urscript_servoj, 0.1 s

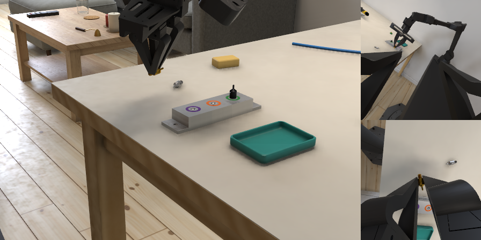R joints 43 34 74 9 60 94, 444 -80 64, 6 24 -97, 81 55 19, 8. L joints 48 -23 152 142 38 46, 241 154 225, 33 -94 -12, -89 -35 29, 66. Camera 132 -674 275, 47 79 -40, 86 -51 0
servoj([0.7430, 0.6014, 1.2840, 0.1581, 1.0485, 1.6378]) # right
rq_move(222) # right
servoj([0.8371, -0.4078, 2.6582, 2.4742, 0.6594, 0.7982]) # left
rq_move(0) # left

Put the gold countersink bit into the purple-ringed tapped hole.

servoj([0.8227, 0.5346, 1.3801, -0.1986, 1.0197, 1.7276]) # right
rq_move(255) # right
